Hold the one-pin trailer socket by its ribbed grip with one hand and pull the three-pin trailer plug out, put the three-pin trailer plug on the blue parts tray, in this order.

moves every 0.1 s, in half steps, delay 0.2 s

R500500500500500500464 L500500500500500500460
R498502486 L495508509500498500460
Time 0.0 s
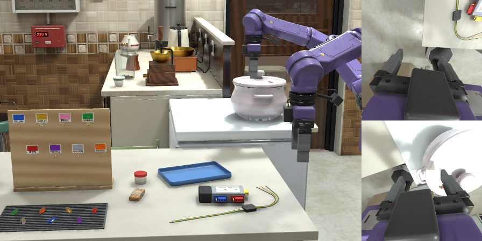C515 R571601802500600500506500600094e650573800 L576614586500600500505500600094e640548639

R496508462 L486518526499498498464
R493516431498498501500 L472540545499490492500e482512513
R489522404498494501500 L459560565495482485500e470514502
R488526382495490502500 L451578577491474480500e463514491
R486530368494486505500 L447586586489470481500e458518486
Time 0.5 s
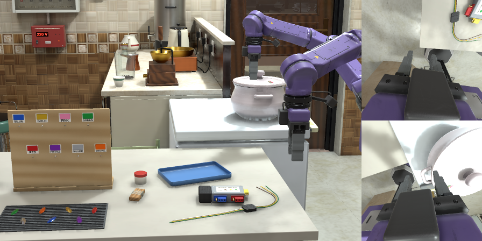C515 R570602795500600500505500600058e650574800 L574617590502600499502501600046e639549641

R486532362490480507500 L446592590490470487500e456520485
R487532359488474508500 L448596594489470496500e458520486
R486530362484468509500 L450596593494472505500e467514484
R487530365483464510500 L455594591500472515500e477508478
R488526378482464513500 L462586581507476521500e485504481
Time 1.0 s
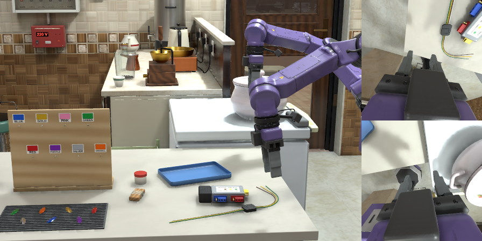C515 R567609768497600494492505600058e646576800 L562636609514599494482509598046e630553639

R491524394483466510500 L471576568511478524500e491504489
R493518413484470509500 L480564548511484519500
R494514433488476508500 L488552527
R495510454492484506500 L494536511
L499520503502500504500
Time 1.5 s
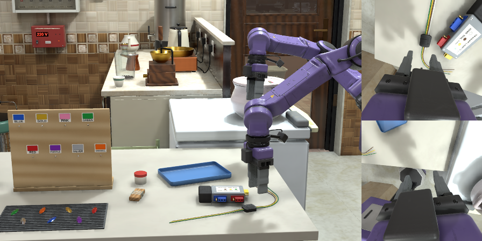C515 R566614744493598482468515594058e639579798 L555653623502600499465502594046e626555636

R500502491
hold
R502500499498500501500
hold
hold
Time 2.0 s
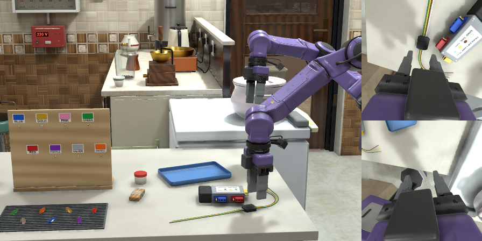C515 R565615740492597479463516591058e638579797 L555657624500600500465500594046e624556636

hold
L500502500
L498514501
L497530499
L497542497
L498548496
L499540498
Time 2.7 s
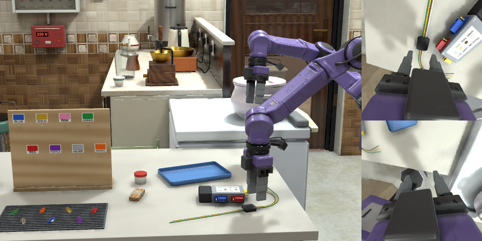C515 R565615740492597479463517591058e638580798 L555659624500600500465500594046e623556636

L500532500
hold
L500508500
hold
hold
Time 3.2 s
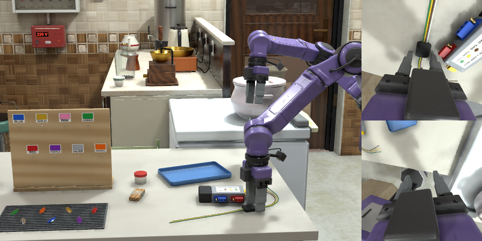C515 R565615740492597479463517591058e638580798 L554667624500600500465500594046e619560635

L500500500500500500460
L500500500500500500460
L500500500500500500462
hold
R500500496500498500500 L500496500
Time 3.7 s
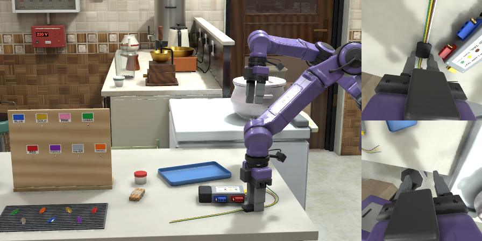C515 R565615740492597479463517591058e638580798 L554667624500600500465500594032e619560635

R498504477496492502500 L503478501500502500500
R496510451492482506500 L505456502500508500500
R493518417486470508500 L510442507500528500500
R492526391482458513500 L515442509500546500500
R491530370478450514500 L518452510499564498500
R491532359475444518500 L520462511499570498500
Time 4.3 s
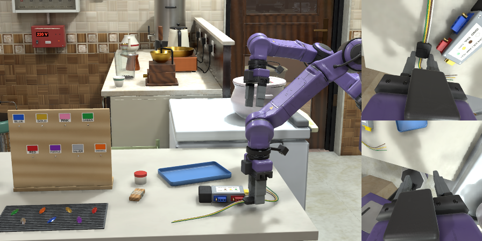C515 R564617731492596473452520586058e635580796 L555660625500600500473500596032e622557635

R491534355473442519500 L522468514499574498500e528478480
R494534356472440520500 L524472515500574500500e530478480
R496532361469438519500 L525476517500574500500
R498532369469438519500 L531482519500574500500
R498530376469436519500 L531486519500574500500
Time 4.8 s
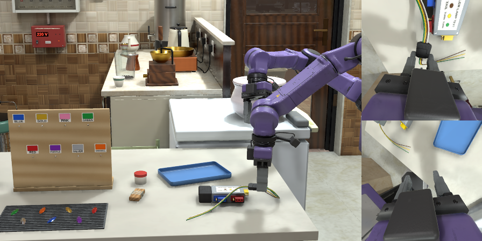C515 R563624702496589454420525555058e624585789 L560652627500600500524500597032e629551631

R500530384470438520500 L533488520500574500500
R502528389470438520500 L531490521502572499500
R504528397470438520500 L531492521501568497500
R505528405470438520500 L531496521499558498500
R504528412470438520500 L531498519500548500500
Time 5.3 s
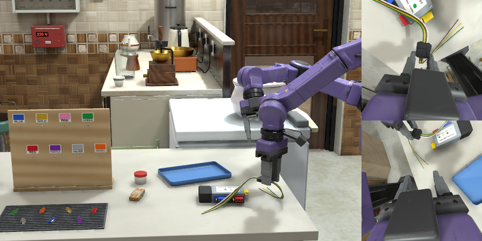C515 R563630677510577437402520508058e612594777 L566649631500600500571500571032e635547624

R507530418471440518500 L531500519500536500500
R509532419474446516500 L530500517500526500500
R511534423480458514500 L521500512
R510536430487472510500
R509534443 L503500503
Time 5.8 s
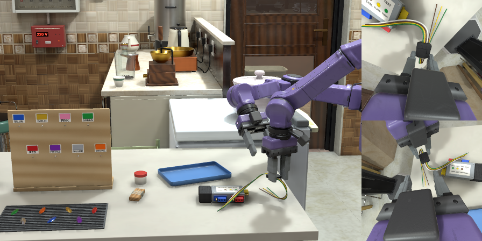C515 R565637659530566432407505463058e604604762 L573649636500600500589500546032e639546620

R510528458
R507518477 L501500502
hold
hold
R500500500
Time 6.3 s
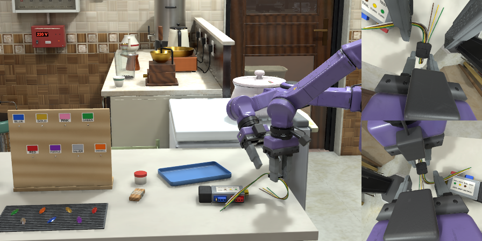C515 R567642649535565432411500455058e601609751 L573649636500600500589500545032e640545621

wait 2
R503506492
R508514483
R512522477
R513524476
R511520480
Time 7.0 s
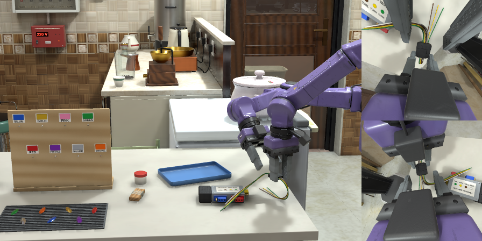C515 R568643648534565432411500455058e601610751 L573649636500600500589500545032e640545621

R509516485
R505508491
hold
hold
hold
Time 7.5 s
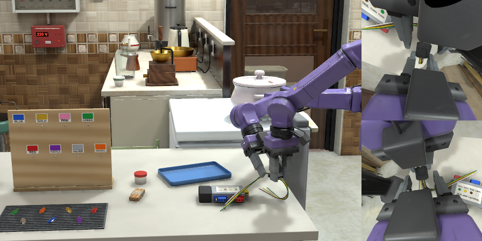C515 R570647644534565432411500455058e601612748 L573649636500600500589500545032e640545621

R500500500498500501460
R500500500498500501460
R500500500500500500460
R502498499500500500468
R500500500
R500500504
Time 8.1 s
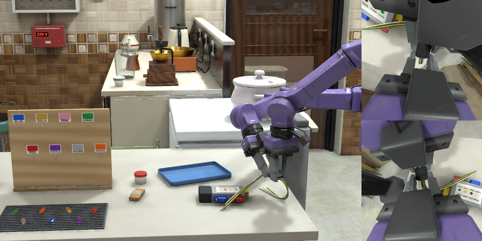C515 R570648643534564431411500455032e601612749 L573649636500600500589500545032e640545621

R495500509500498500500
R494500511500492500500
R493500514502490499500
R495500513502502499500
R496500511502516499500
R496500511502506499500
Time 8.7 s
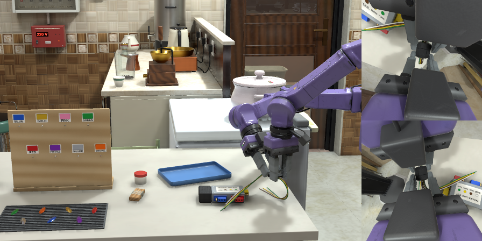C515 R569647644536564432412500452032e601612748 L573649637500600501589500545032e640545620

R494500511502492499500
R493500510503496501500
R495502509503510501500
R495500509503504501500
R494500511501492502500
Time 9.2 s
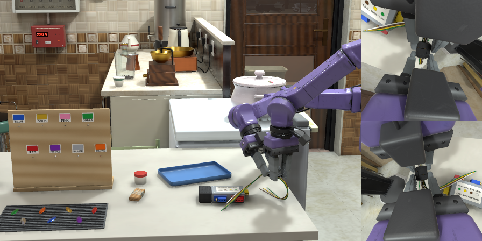C515 R569647645536564432412500453032e601612748 L573649637500600501589500545032e640545620

R493500510502496499500
R495502509503510501500
R495502509503504501500
R494500511503492501500
R494500511502496499500
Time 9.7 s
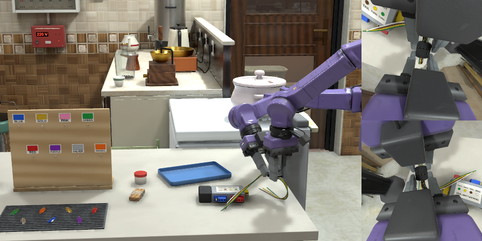C515 R569648644535564431411500455032e601612749 L573649637500600501589500545032e640545620

R495500509502510499500
R495500509503504501500
R494500511503492501500
R494500511503496501500
R495502509502510499500
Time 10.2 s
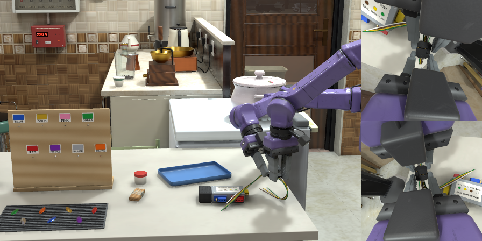C515 R569648645534564431410500456032e601612750 L573649637500600501590500545032e640545620

R495502509503504501500
R494500511501492502500
R494500511503496501500
R495500509502510499500
R493500510503504501500
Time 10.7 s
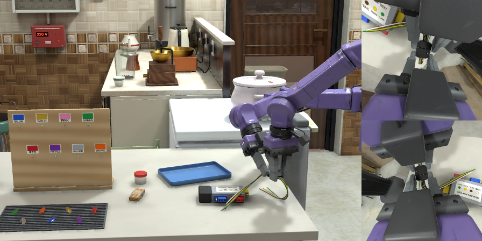C515 R569647645535564431411500454032e601612749 L573649637499600501589500545032e640545620

R494500511503492501500
R494500511503496501500
R494502511502510499500
R494500511503506501500
R492500512503492501500
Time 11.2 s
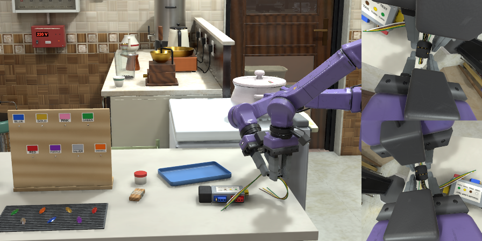C515 R569647645536564432412500453032e601612749 L573649637499600501589500545032e640545620

R492500512503496501500
R494502511503510501500
R494502511503506501500
R492500512501492502500
R494500511500496500500
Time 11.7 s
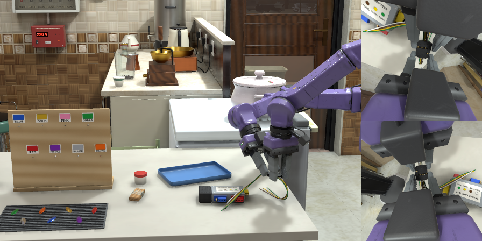C515 R569648645535564431411500455032e601612750 L573649637499600501589500545032e640545620

R495500509502510499500
R501500502502510499500
R499498503500500500500
hold
hold
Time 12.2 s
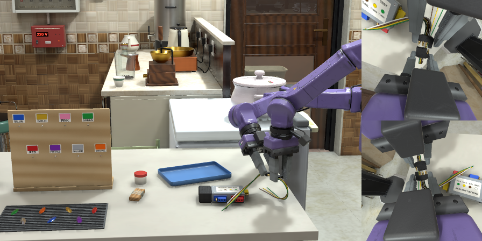C515 R568648647532564431409500458032e601612752 L573649636500600500589500545032e640545620

R502500499500498500500
hold
hold
hold
R491492515
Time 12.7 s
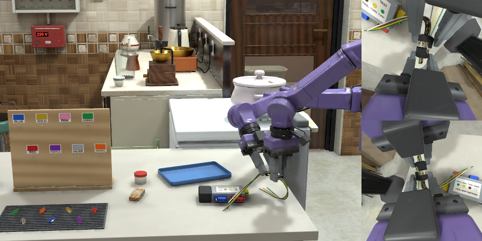C515 R568647647534564431411500455032e601612751 L573649636500600500589500545032e640545621

R481482531500504500500 L499500498
R466460551503518501500 L488498492500492500500
R457440561504532500500 L476498485500482500500
R450424573508546499500 L466500478500464500500
R447416581508554499500 L463502477500450500500
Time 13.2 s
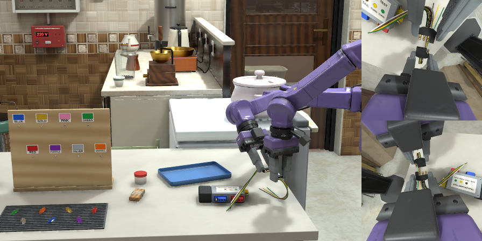C515 R565645651532564431409500458032e601611754 L573649636500600500589500546032e640545620

R445416591510558498500 L464502479500440500500
R442422599509558500500 L467504480500434500500
R439434607509558500500 L469506479500430500500
R436446610509556500500 L469510479499430503500
R431466615510558498500 L469514481498430501500
